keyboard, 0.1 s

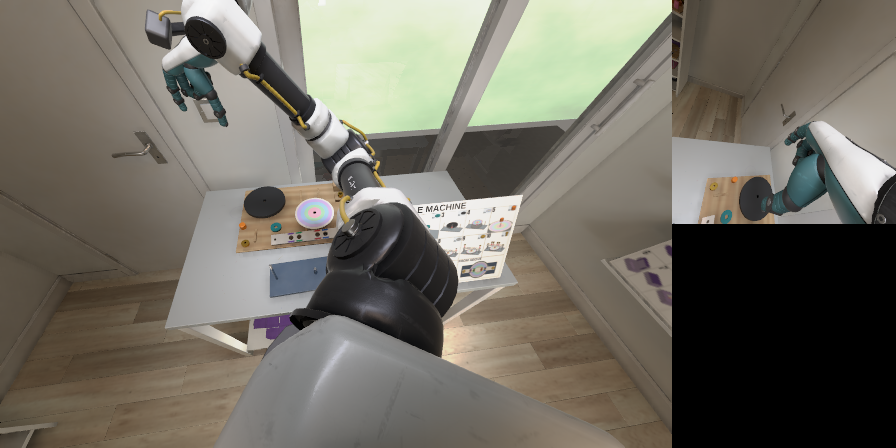R -276 231 459, -12 99 5, -92 -13 37, 57, tips 15 -2 125, 16 95 125, 6 44 74, -10 40 66, -21 39 60. Base. Head -67 53. Camera 1549, 0 80 60, 100 0 0

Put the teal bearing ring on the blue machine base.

> a5 f24 w5 q1 x13 thumb 0 4 -4 index 0 -5 -8
